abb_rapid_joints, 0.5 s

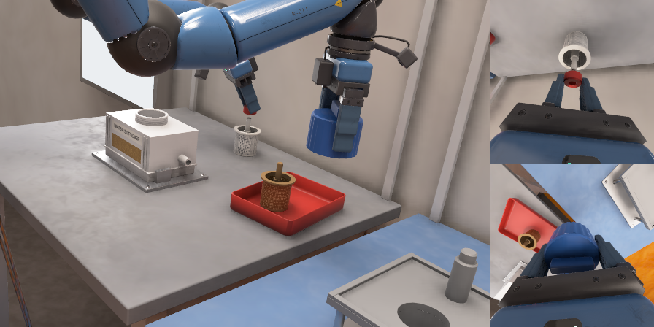R joints 7 27 86 0 -113 -166, 581 -273 219, 0 0 -100, -35 -94 0, 83. L joints 0 29 62 5 -63 -12, 709 202 127, 46 -8 -88, 17 98 0, 32. Torso joints 845. Base. Camera 40 -906 461, 49 80 -35, 87 -48 12
T_ROB_R: MoveAbsJ [6.5,26.8,86.3,-0.2,-113.0,-165.9], vmax, fine, tool0;
T_ROB_R: g_MoveTo 82.6;
T_ROB_L: MoveAbsJ [0.5,28.8,61.6,5.4,-62.8,-11.9], vmax, fine, tool0;
T_ROB_L: g_MoveTo 32.0;
Set_torso [845.0];
Set_base [0.0,0.0,0.0];

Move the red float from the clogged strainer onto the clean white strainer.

T_ROB_R: MoveAbsJ [6.5,26.9,86.2,-0.2,-113.0,-165.9], vmax, fine, tool0;
T_ROB_R: g_MoveTo 70.0;
T_ROB_L: MoveAbsJ [0.5,30.6,52.9,5.8,-56.0,-12.6], vmax, fine, tool0;
T_ROB_L: g_MoveTo 0.5;
Set_base [-0.1,0.0,0.0];
